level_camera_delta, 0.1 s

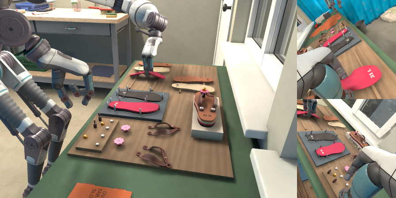R -211 328 607, 0 100 0, 95 0 32, 12, tips 22 35 153, 23 81 155, 8 55 93. L 2 423 1076, 0 100 -2, 16 2 99, 12, tips 22 -35 153, 24 -80 155, 9 -54 90. Base. Camera 464, 0 47 88, 100 0 0

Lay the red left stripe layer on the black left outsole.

R500500500500500500501t500500500i500500500m500500500 L499473494500500500499t500500500i500501500m499500501 B500500500
